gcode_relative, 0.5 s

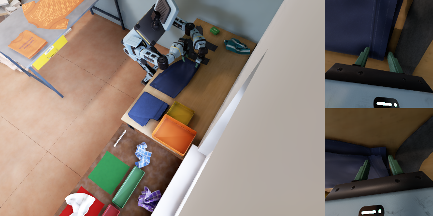R 505 2 27, 27 -7 -96, 5 100 -6, 53. L 648 3 26, -8 -6 -100, 2 100 -6, 52. Base. Camera 1031 -1176 1725, -23 31 -92, 84 54 -3

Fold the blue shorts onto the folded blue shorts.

T1 G91 G1 X0.4 Y0.2 Z-6.7
T2 G91 G1 X-0.2 Y-1.4 Z-6.8 A0.4 B0.3 C0.5 S52.0
